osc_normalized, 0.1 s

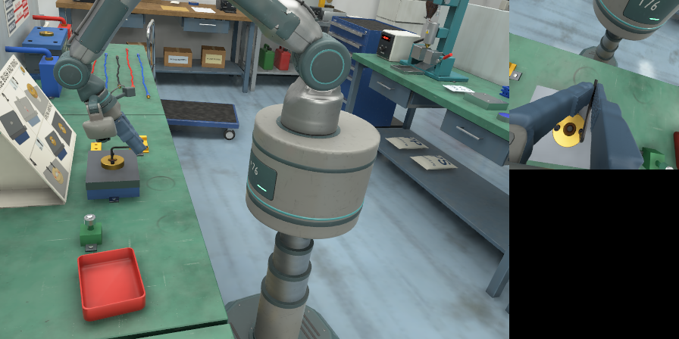R 445 -167 123, -57 12 -82, 18 98 2, 3. Camera 677 834 620, -45 -76 -47, -88 45 12

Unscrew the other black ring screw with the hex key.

[-0.004, 0.004, -0.008, -0.027, 0.007, 0.000, 1.00]
